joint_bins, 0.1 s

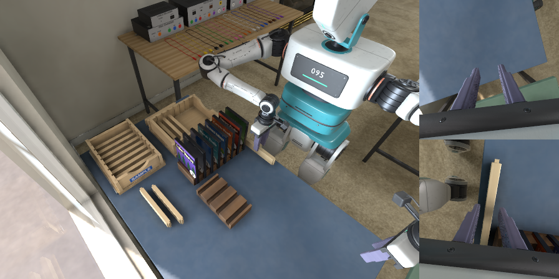R joints 78 30 -102 130 -109 83 13, 278 -83 817, 0 0 -100, 100 -1 0, 38. L joints 103 66 -93 78 -79 100 -89, 478 437 1008, -3 -13 -99, -98 22 0, 38. Torso joints 355. Base. Camera 917 279 1693, -43 -48 -77, -74 68 -1

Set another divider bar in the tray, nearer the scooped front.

125 128 126 126 124 126 127 76 128 128 128 128 128 128 128 76 128 128 128 128
